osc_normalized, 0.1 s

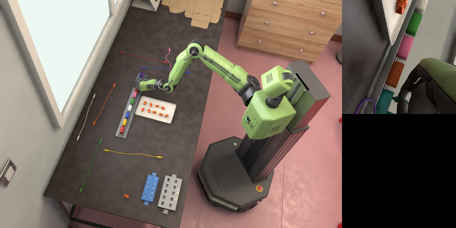R 549 -565 49, 21 -92 -32, 98 22 1, 0, tips 14 43 105, 18 59 109, 6 45 62, -10 43 56. Base. Camera 943 633 1669, -26 -47 -84, -93 37 7

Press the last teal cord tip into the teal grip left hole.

[-0.004, -0.001, -0.001, 0.000, 0.000, 0.000, 1.00, 0.000, 0.000, 0.000, 0.000, 0.000, 0.000, 0.000, 0.000, 0.000, 0.000, 0.000, 0.000, 0.000, 0.000, 0.000]
